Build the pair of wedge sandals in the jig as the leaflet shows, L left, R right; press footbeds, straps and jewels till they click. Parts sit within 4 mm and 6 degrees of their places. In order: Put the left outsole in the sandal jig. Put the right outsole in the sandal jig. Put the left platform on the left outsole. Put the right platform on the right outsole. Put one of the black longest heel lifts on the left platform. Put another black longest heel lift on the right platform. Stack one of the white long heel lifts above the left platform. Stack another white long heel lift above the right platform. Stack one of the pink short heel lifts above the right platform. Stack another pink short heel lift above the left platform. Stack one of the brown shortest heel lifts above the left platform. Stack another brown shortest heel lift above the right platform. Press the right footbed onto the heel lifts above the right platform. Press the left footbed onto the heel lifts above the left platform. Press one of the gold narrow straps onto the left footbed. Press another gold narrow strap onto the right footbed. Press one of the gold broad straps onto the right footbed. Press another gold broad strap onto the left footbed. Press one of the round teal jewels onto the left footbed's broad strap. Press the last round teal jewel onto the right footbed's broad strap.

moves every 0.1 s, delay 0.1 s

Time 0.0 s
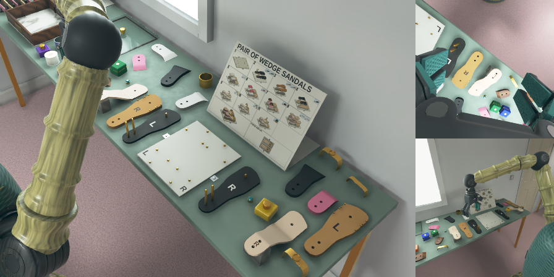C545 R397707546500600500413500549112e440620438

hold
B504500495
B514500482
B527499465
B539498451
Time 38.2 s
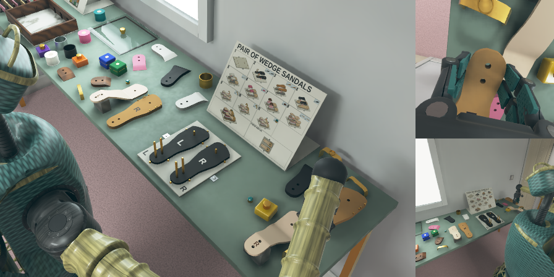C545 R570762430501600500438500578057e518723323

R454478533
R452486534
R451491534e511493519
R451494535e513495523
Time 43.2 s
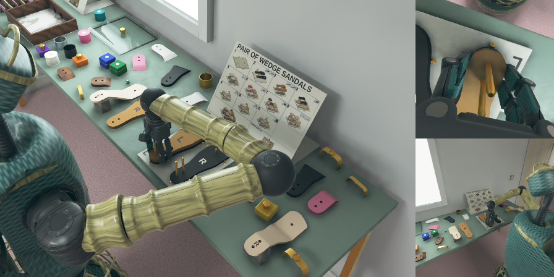C545 R456778513500600500435500576057e538706426

R500500500501500500514
hold
hold
hold
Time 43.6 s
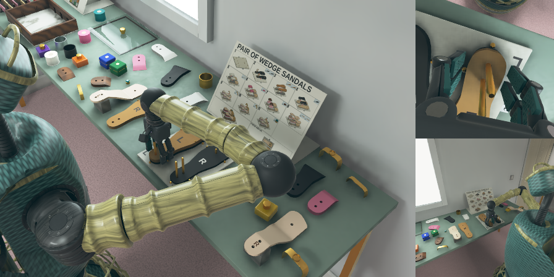C545 R456778513500600501435499576071e538706426

R499499500
R500492500
R500483501e499493498
R499471501e497487498
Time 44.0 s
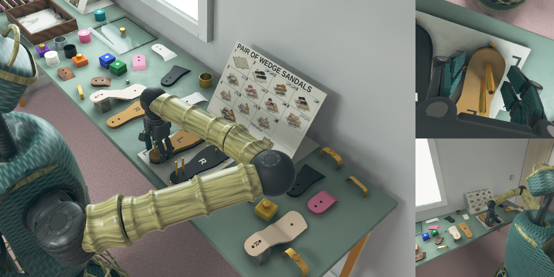C545 R456776513500600501435499576071e538705426

R496461503e495479500
R487457512e490474514
R477461523e485475530
R468476533e480481546
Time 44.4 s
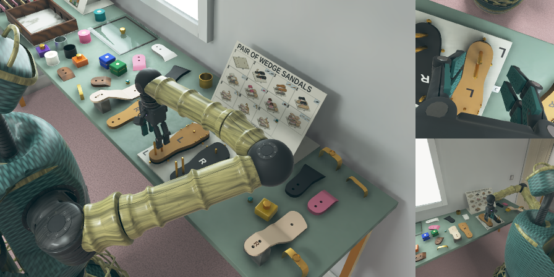C545 R450757519500600501435499576071e534694431

R461491539499500500503e477488555
R458499542e474493558
R458500542500500500504e472495555
R459500541e470496552
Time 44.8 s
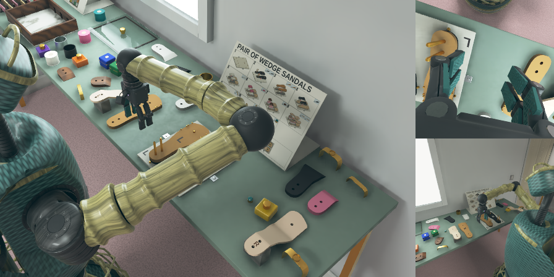C545 R436755535500600500435500576075e526691450

R459501541501499500500e469497549
R461502540e468500546
R464505537e469501541
R471515529e475507533
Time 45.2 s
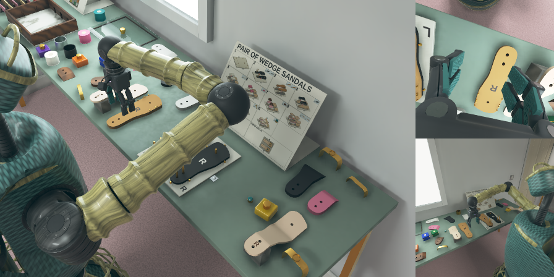C545 R418755552500600500434500575075e512689473

R479526521e484513524
R489532512e492516516
R496531505e499516508
R500524501e502513503
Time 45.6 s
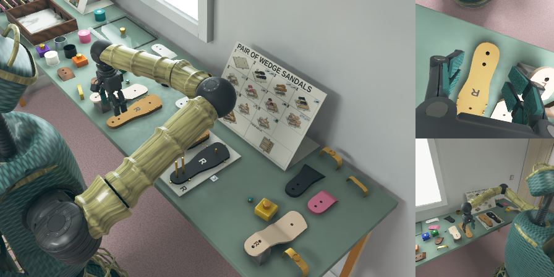C545 R411766560500600500434500575075e504694485

R500516500e502510502
R500508500e501504501
hold
hold
